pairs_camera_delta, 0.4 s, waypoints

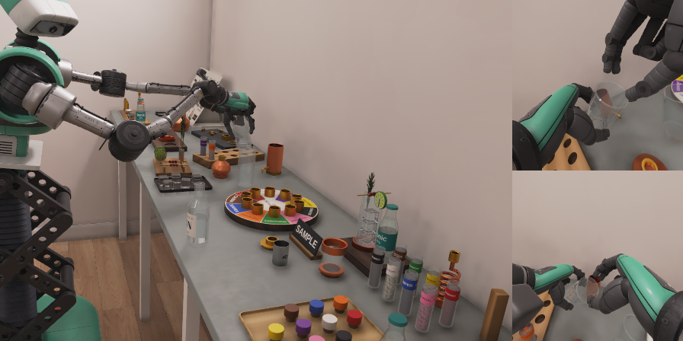R -58 -198 1710, 8 57 82, 92 -36 17, 39, tips 14 20 124, 23 74 125, 6 74 125, -10 41 64, -21 38 58. L -53 -139 1795, 31 95 4, -94 31 -16, 53, tips 14 -13 124, 23 -81 125, 6 -81 126, -10 -43 56, -22 -42 51. Base. Camera 568, 7 -95 -30

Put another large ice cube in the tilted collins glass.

R: position x=-46 y=+24 z=-37 rotation rx=-9.9 ry=-0.7 rz=+2.3 thumb thumb_x=+0 thumb_y=+0 thumb_z=+0 index index_x=+0 index_y=-1 index_z=+0 middle middle_x=+0 middle_y=+0 middle_z=+0 ring ring_x=+0 ring_y=+0 ring_z=+2 little little_x=+0 little_y=+0 little_z=+2 | L: position x=+0 y=-1 z=-1 rotation rx=+0.1 ry=+0.0 rz=-0.1 grip=-15 thumb thumb_x=+2 thumb_y=-32 thumb_z=-7 index index_x=+0 index_y=+15 index_z=-2 middle middle_x=+0 middle_y=+15 middle_z=-3 ring ring_x=+0 ring_y=+0 ring_z=+1 little little_x=+0 little_y=+0 little_z=+0 | base forward=+0 left=+0 turn_left=+0.0
